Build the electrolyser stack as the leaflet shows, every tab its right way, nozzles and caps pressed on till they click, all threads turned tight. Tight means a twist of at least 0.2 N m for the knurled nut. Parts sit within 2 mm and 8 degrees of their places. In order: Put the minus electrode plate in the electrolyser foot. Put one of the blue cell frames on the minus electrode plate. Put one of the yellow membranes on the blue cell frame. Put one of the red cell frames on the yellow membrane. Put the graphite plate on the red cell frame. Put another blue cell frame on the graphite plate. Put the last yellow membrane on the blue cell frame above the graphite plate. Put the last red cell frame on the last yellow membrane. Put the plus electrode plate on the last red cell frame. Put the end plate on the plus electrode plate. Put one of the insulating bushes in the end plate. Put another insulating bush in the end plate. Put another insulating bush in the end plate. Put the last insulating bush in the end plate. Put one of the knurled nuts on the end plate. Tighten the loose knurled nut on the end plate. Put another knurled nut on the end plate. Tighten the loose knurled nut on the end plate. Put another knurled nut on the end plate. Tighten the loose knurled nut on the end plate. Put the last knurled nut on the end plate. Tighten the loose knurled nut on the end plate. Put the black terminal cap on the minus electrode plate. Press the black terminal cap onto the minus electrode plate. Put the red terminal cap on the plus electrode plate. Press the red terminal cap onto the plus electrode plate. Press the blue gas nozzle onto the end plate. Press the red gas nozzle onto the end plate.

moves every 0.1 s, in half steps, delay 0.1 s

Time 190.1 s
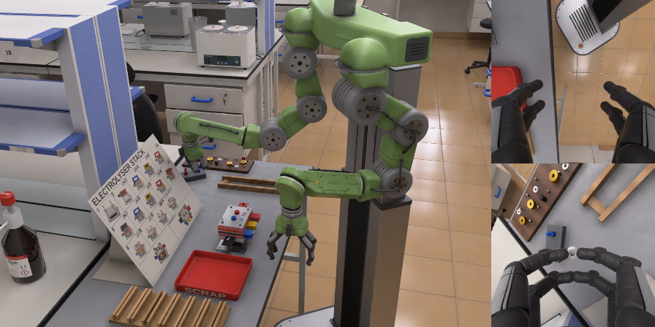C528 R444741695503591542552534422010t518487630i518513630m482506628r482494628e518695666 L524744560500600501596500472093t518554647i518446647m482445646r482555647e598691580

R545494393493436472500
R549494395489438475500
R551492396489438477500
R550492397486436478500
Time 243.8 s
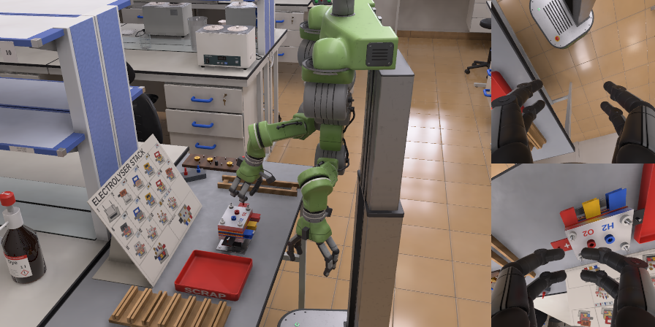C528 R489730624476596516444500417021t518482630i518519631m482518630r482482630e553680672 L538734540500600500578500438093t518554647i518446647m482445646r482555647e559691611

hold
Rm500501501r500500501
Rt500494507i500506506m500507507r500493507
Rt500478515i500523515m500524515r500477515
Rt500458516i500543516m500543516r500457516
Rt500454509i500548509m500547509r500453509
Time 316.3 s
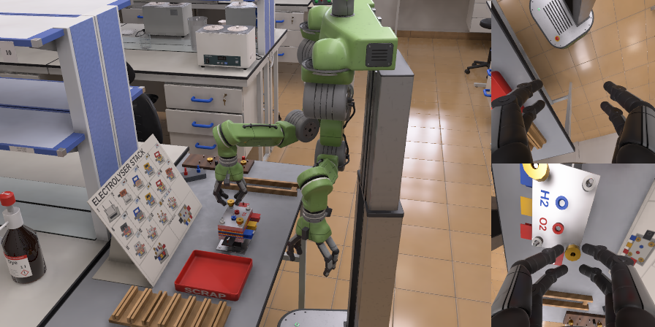C528 R478736628499600507400500493026t518479646i518521647m482518645r482483645e541687665 L537734540500600500578500438093t518554647i518446647m482445646r482555647e559688612

R493498497500378500500m500502501
R494500495501378498500r500499500
R494500493501380498500r500499500
R497500492500380500500
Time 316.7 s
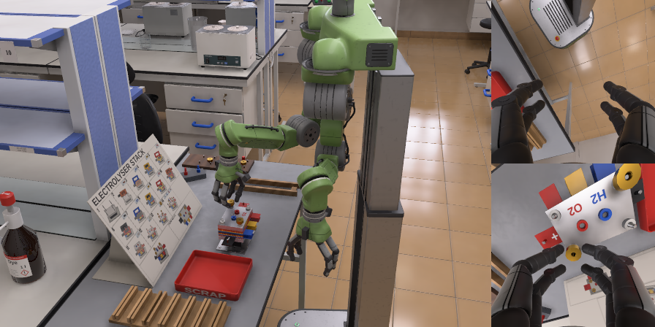C528 R476736627494600505443501418026t518479647i518521647m482520647r482480647e542692666 L537734540500600500578500438093t518554647i518446647m482445646r482555647e559688612

R500498491500378500500
R502498492500378500500
R504500491501378498500
R506500492501380498500
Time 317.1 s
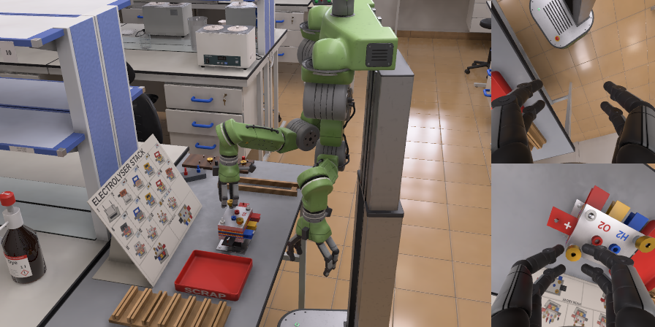C528 R475736625493600498529500404026t518479647i518521647m482520647r482479647e542696666 L537734540500600500578500438093t518554647i518446647m482445646r482555647e559688612

R508498493500380500500
R507498494500380500500
R510500498500378500500
R509500500498378499500
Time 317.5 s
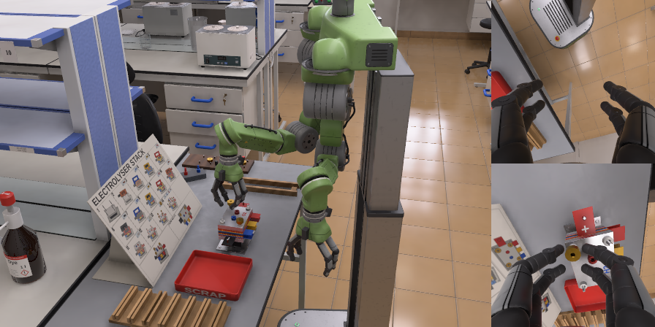C528 R477736623497600494592500462026t518479647i518521647m482520647r482479647e541698666 L537734540500600500578500438093t518554647i518446647m482445646r482555647e559688612

R511500501501380498500e495494497
R511498501500380500500e496482498 Le500498500
R512500503500378500500
R513500506500378500500
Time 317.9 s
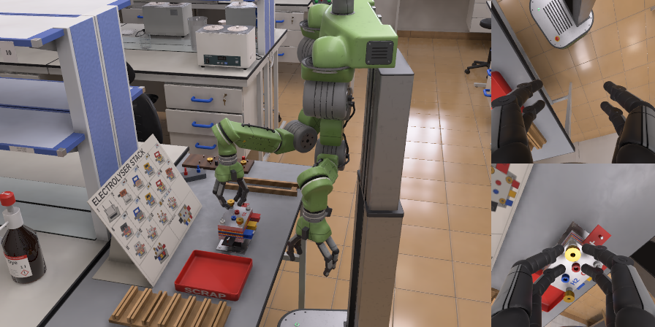C528 R479736624504600495582500558026t518479647i518521647m482521647r482479647e540697665 L537734540500600500578500438093t518554647i518446647m482445646r482555647e559688612

R515498507500378500500
R517498506501388498500
R514498504500430500500
R506498501500474500500
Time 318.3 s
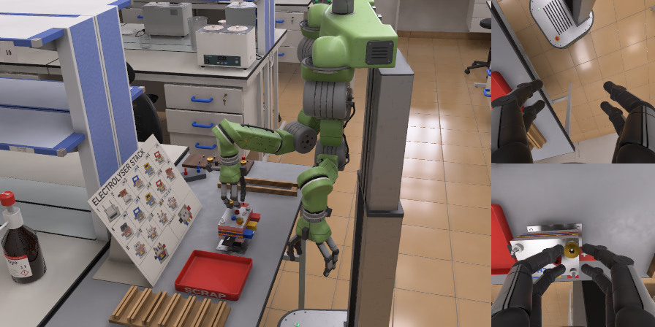C528 R482736625507600499523499597026t518479647i518521647m482521647r482479647e539697665 L537734540500600500578500438093t518554647i518446647m482445646r482555647e559688612

hold
hold
R500500500498504499500t500503500i500497500m500497500r500503500
R500500500498510499500t500505500i500495500m500495500r500505500
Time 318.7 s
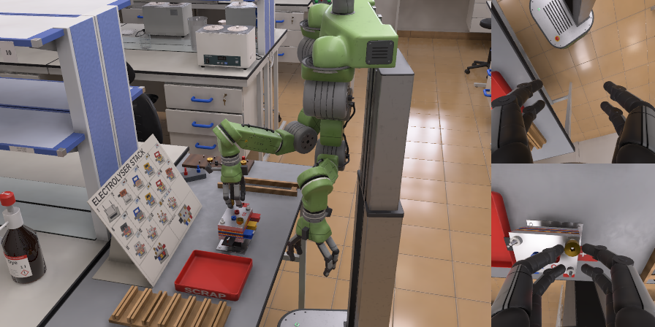C528 R482736625507600499520500598025t518480647i518521647m482520647r482480647e539697665 L537734540500600500578500438093t518554647i518446647m482445646r482555647e559688612

R501498498498518499500t500505500i500495500e501494503
R499498497500530500500t500500499i500499500m500495500r500505500
R496500494500562500500t500506497i500492497m500493497r500506497
R493500490500594500500t500515494i500479491m500482492r500518492
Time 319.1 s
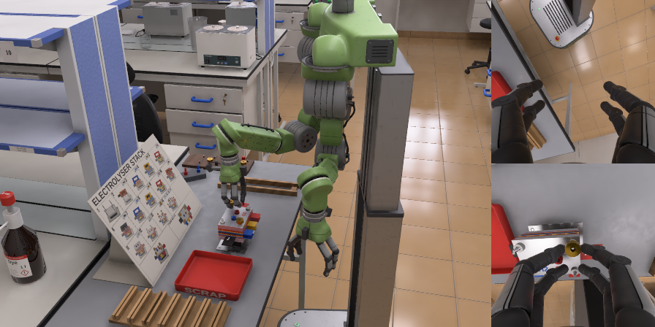C528 R482736624507600497537500593022t518481647i518519647m482515647r482485647e540696665 L537734540500600500578500438093t518554647i518446647m482445646r482555647e559688612

R492500490502610501500t501523490i500469484m500474485r500526485
R489500490502614501500t501524489i500468483m500476486r500524486
R487498494499614502500m500481489r500519489
R486498498499614502500t500522490i500469485m500482491r500518491
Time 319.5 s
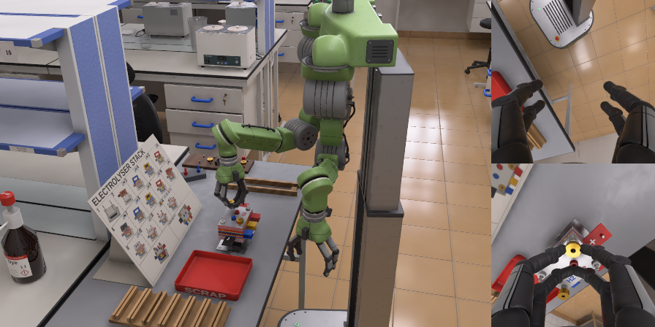C528 R479736622503600494592499538018t519484646i518517646m482505642r482495641e540695665 L537734540500600500578500438093t518554647i518446647m482445646r482555647e559688612

R485498500500614500500t500521491i500470486m500483492r500517492
R485498504500614500500t500520491i500471486m500484492r500516492
R486500507500612500500t500519492m500485492r500515492
R489500510500612500500t500518492i500472487m500486492r500514492
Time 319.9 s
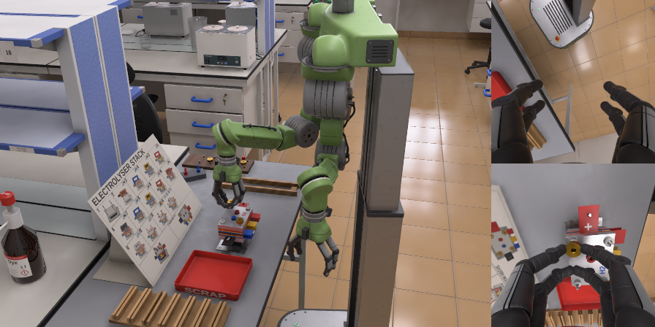C528 R476736622497600493590500457018t519484646i518518646m482505642r482495642e541692666 L537734540500600500578500438093t518554647i518446647m482445646r482555647e559688612

R490498513500614500500t500517493i500473488m500487493r500513493
R491500514500614500500i500474489m500488494r500512494
R495500515502614501500t500516493i500475489
R499500517502614501500m500489494
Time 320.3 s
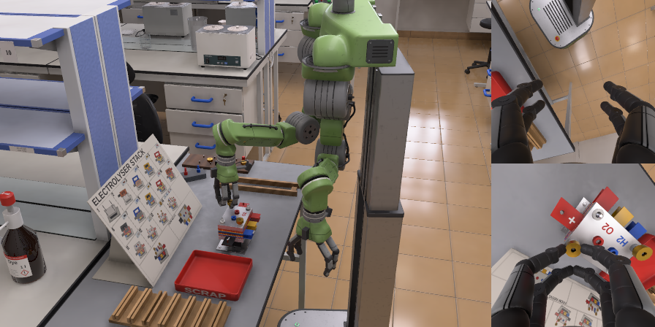C528 R474736625493600499518500402018t519484646i518518646m482505643r482494642e542688666 L538734540500600500578500438093t518554647i518446647m482445646r482555647e559688612

R501500516500614500500r500511494
R503500517500614500500
R509500515500614500500
R511500514500614500500
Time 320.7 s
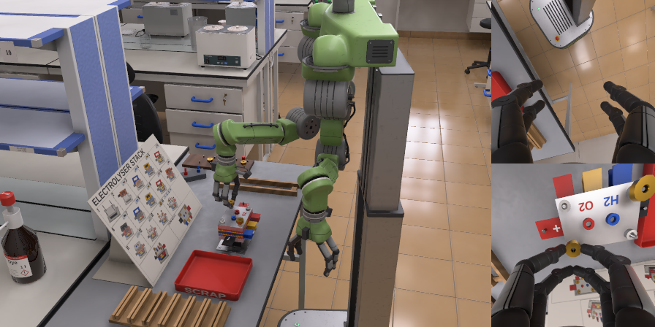C528 R475736628495600504439500421018t519484646i518518646m482505642r482494642e542684667 L538734540500600500578500438093t518554647i518446647m482445646r482555647e559688612

R513500510500614500500
R514500509500614500500e502486501
R515500505500614500500e500492500 Le500502500
R516500503500614500500e500492500 Le500504500
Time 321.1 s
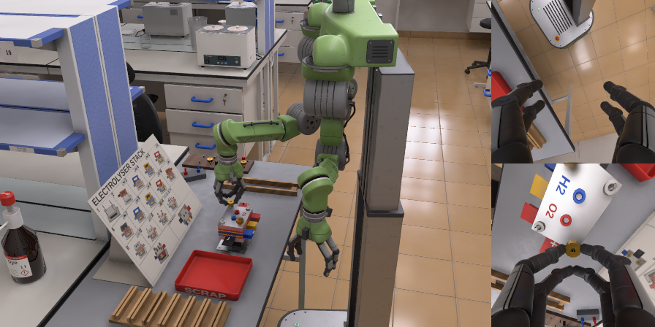C528 R477736630499600506402500482018t519483646i518517646m482505642r482494642e543681667 L538734540500600500578500438093t518554647i518446647m482445646r482555647e559688612

R516500499500614500500e500496500
R515500496501614498500e498500499
R514500493501614498500e498502499
R513500491500614500500e500496500 Le500502500
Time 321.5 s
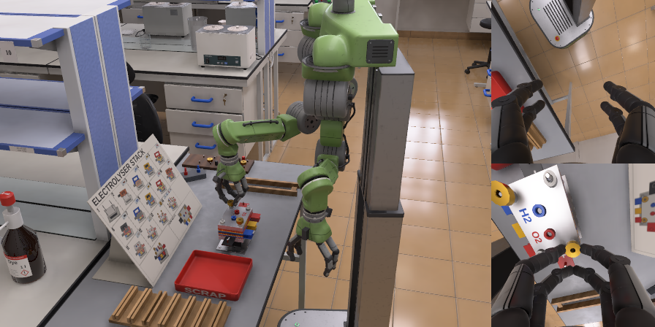C528 R480736629504600505421500561018t519483646i518517646m482505642r482494642e543680667 L537734540500600500578500438093t518554647i518446647m482445646r482555647e559688612

R510500489500614500500e500498500
R508500488500606500500e500498500
R503500493500568500500i501476489m500488494r500512494
Ri501476489
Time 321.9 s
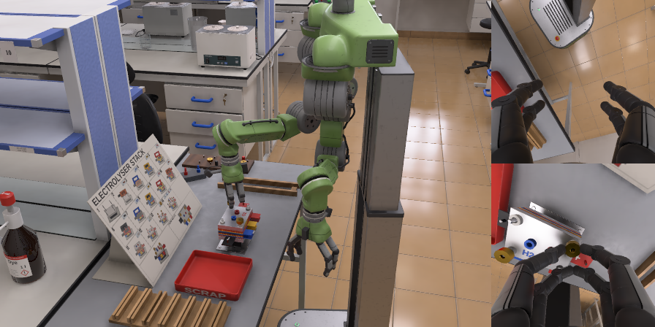C528 R482736626507600501486500599018t518483646i518517646m482505642r482494642e543679667 L537734540500600500578500438093t518554647i518446647m482445646r482555647e559689612

Ri501476489
R502500501500500500500i501476489
Ri501476489
Ri501475489
Rt500513495i501481492m500491496r500509496
R503500503500494500500t500505499i500493498m500497499r500503499
R503500503500488500500t500499500i500501500m500501500r500499500
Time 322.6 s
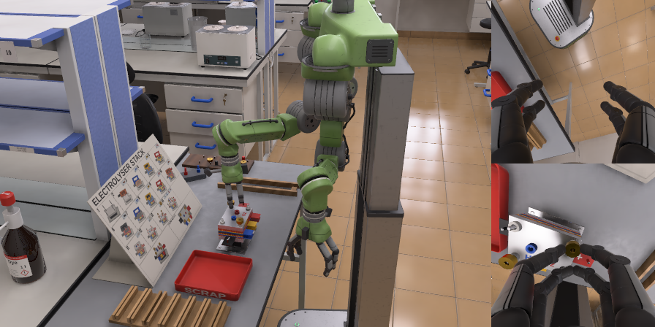C528 R482736626507600501491500600018t518483646i518517646m482505643r482494642e543679667 L537734540500600500578500438093t518554647i518446647m482445646r482555647e559688612

R500500504500476500500t500499500m500501500r500499500
R499500506500460500500t500499500i500502500m500502500r500498500
R493500506500428500500t500498500i500502500m500502500r500498500
R487500505500396500500i500503500m500502500r500498500
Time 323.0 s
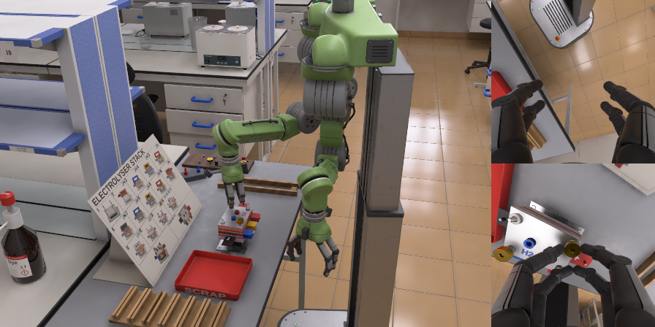C528 R482736627507600502467500594023t519480647i518519647m482508643r482492643e542680667 L537734540500600500578500438093t518554647i518446647m482445646r482555647e559688612

R485500504500382500500t500498499i500502500e490524493
R488500503500380500500t500500499i500501500m500508502r500493502e495528496 Le500494500
R492498503500380500500m500509503r500491503e499530497 Le501488503
R492496503500378500500m500509503r500491503
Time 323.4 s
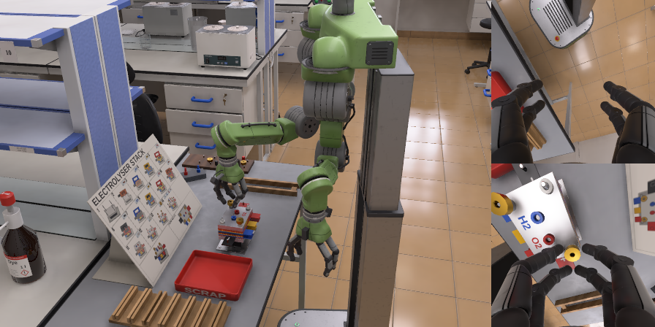C528 R479737628504600506412500547027t519478646i518521647m482510643r482490643e541684666 L537734540500600500578500438093t518554647i518446647m482445646r482555647e559688612

R493500501500378500500m500506502r500494502
R492498498500378500500t500500501m500504501r500496501
R494500495500378500500
R494500493500380500500
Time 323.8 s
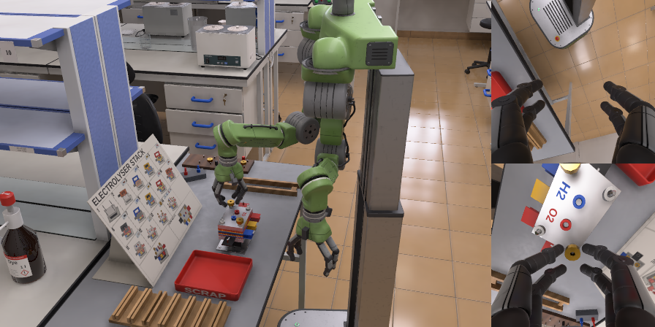C528 R477736628497600506413500450027t519479647i518521647m482520646r482480646e541691666 L537734540500600500578500438093t518554647i518446647m482445646r482555647e559687612

R494500493500380500500m500501500
R497500492500378500500
R500498491500378500500
R502500492500380500500
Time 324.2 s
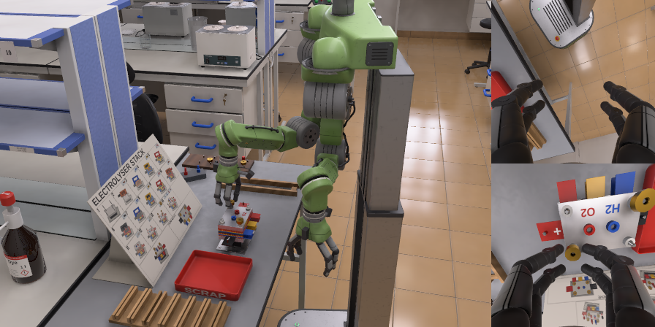C528 R475736626493600502473500404027t519479647i518521647m482521647r482480647e542694666 L537734540500600500578500438093t518554647i518446647m482445646r482555647e559687612

R503500493500380500500
R505500494500378500500
R508498493500378500500
R509498495500380500500
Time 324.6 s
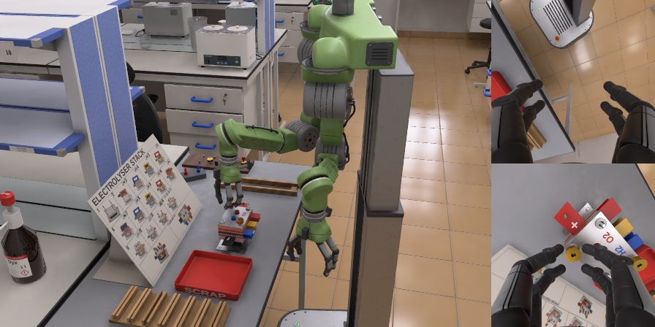C528 R476736624494600496558500419027t519479647i518521647m482521647r482480647e541697666 L537734540500600500578500438093t518554647i518446647m482445646r482555647e559687612

R510500498500380500500
R510500498500378500500
R511500501500378500500
R510498502500380500500e495492497
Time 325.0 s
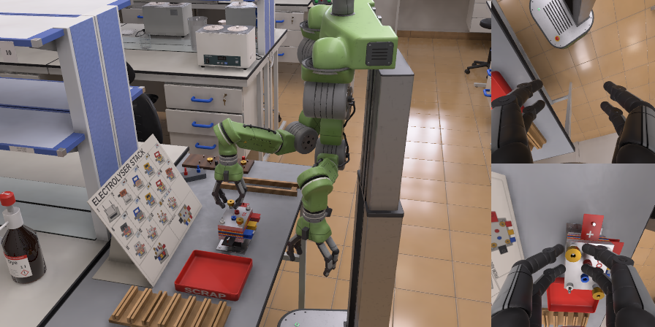C528 R478736623500600493600500494027t519479647i518521647m482521647r482480647e540698666 L537734540500600500578500438093t518554647i518446647m482445646r482555647e559687612

R510498502500380500500e500478500 Le500508500
R512500503500378500500e500478500 Le499512497
R517500506500378500500
R519498507500388500500
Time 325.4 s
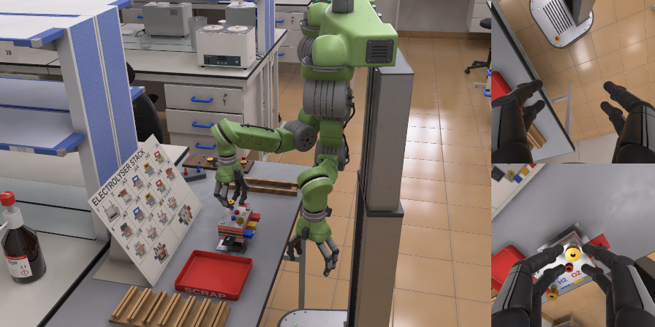C528 R480736624506600496558500581027t519479647i518521647m482521647r482480647e540695665 L537734540500600500578500438093t518554647i518446647m482445646r482555647e559688612

R513498506500430500500
R505500503500474500500
hold
R500498500
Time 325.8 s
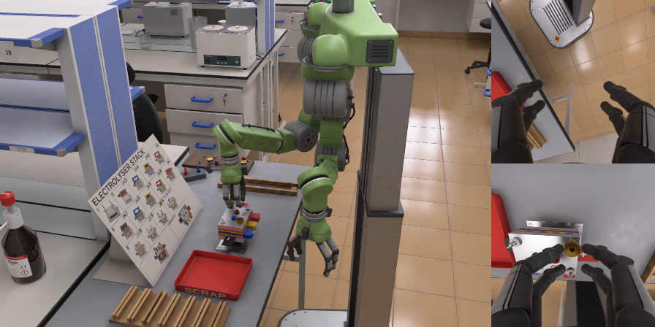C528 R482736625507600499519500598027t519479647i518521647m482521647r482480647e540696665 L537734540500600500578500438093t518554647i518446647m482445646r482555647e559689612

Rt500504500i500497500m500497500r500503500
R500498500500504500500t500506500i500495500m500495500r500505500
R501498498500508500500t500506500i500495500
R501498498500516500500t500500499i500498500m500495500r500505500
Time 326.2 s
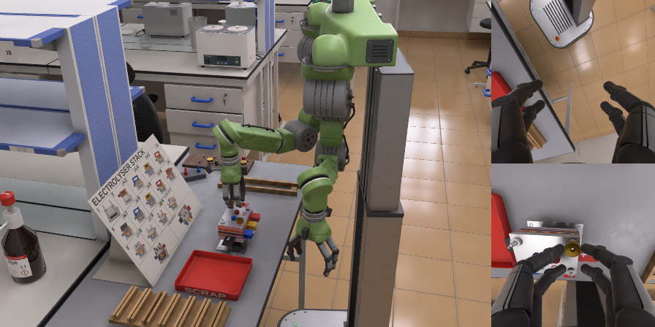C528 R482736625507600499520500598023t519481647i518520647m482519647r482482647e540696665 L537734540500600500578500438093t518554647i518446647m482445646r482555647e559689612

R499498497499528502500t500507497i500491497m500494498r500506498
R496500494499562502500t500515493i500479491m500483492r500517492
R494500489500594500500t500522490i500470485m500475486r500525486
R492498490498610499500t500519492i500474488m500483491r500517491
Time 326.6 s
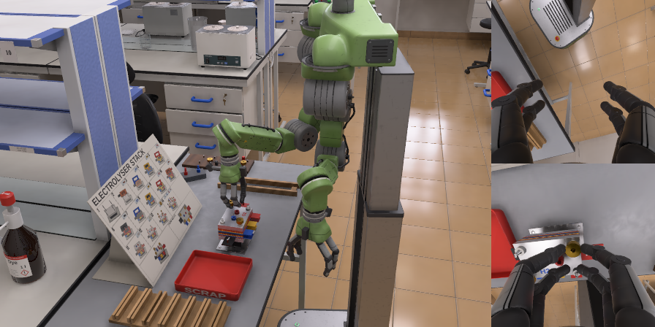C528 R481736623506600496553500585019t518483646i518518646m482507643r482493643e540695665 L537734540500600500578500438093t518554647i518446647m482445646r482555647e559689612

R489498490500614500500t500519492i500472487m500486493r500514493
R487498494500614500500i500473487
R486498496500614500500
R485498500500614500500i500474488m500487494r500513494e502498501
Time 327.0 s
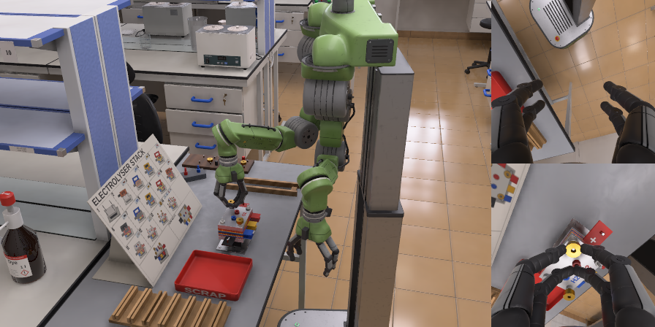C528 R479736622502600493596500528018t518484646i518518646m482506642r482495642e540693665 L537734540500600500578500438093t518554647i518446647m482445646r482555647e559689612

R486498502500614500500t500517493m500488494r500512494
R487498505500614500500
R488498508500612500500i500475489m500489494r500511494
R489498510500612500500t500516493i500476489m500489495r500510495
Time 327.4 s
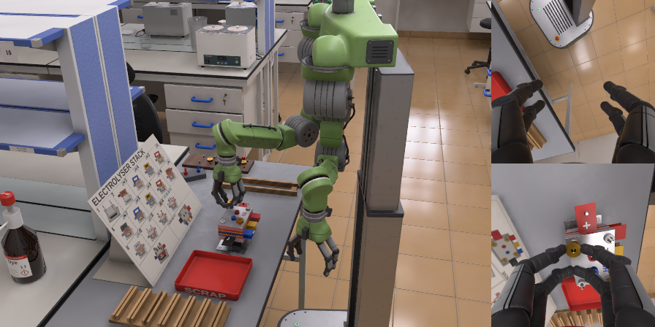C528 R475736622496600494579499439018t518484646i518518646m482506642r482495642e541691666 L537734540500600500578500438093t518554647i518446647m482445646r482555647e559689612

R491498514500614500500m500490495
R495498515502614501500
R497498516502614501500
R500500515500614500500t500515494i500477490
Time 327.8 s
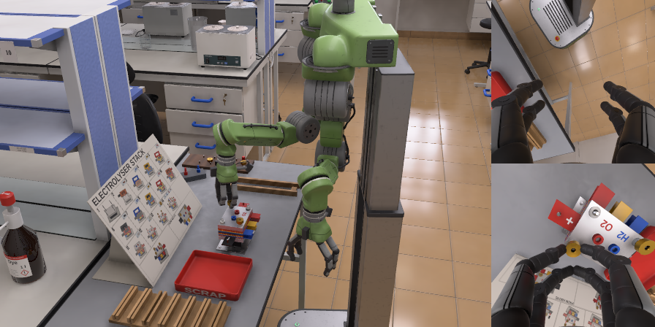C528 R474736625493600498518500402018t518484646i518518646m482506642r482495642e542688666 L538734540500600500578500438093t518554647i518446647m482445646r482555647e559689612

R504500515500614500500
R507498514500614500500
R509498513500614500500e502486501
R512500512500614500500
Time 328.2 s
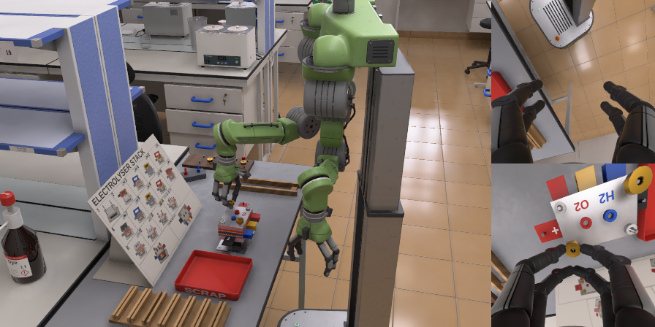C528 R475736629495600504431500428018t518483647i518518646m482506642r482495642e542683667 L538734540500600500578500438093t518554647i518446647m482445646r482555647e559689612

R514500509500614500500r500509495
R515500505500614500500
R516500503500614500500m500491496r500509496e500490500
R515500500500614500500i499478491e498504499 Le499496502
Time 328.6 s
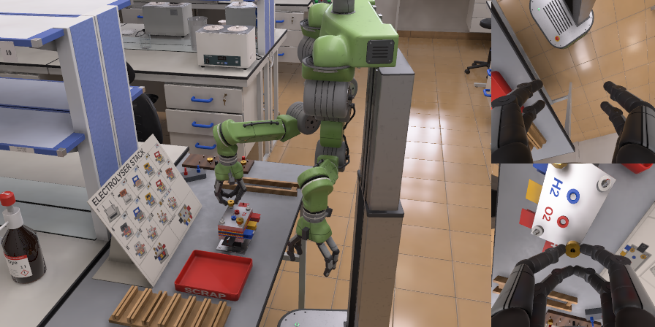C528 R478736630500600507400500503018t518483647i518517646m482506642r482494642e543679667 L538734540500600500578500438093t518554647i518446647m482445646r482555647e559689612

R515500496501614498500e498502499
R514500493501614498500e498498499
R513500491500614500500e500502500
R510500489500614500500e502500501
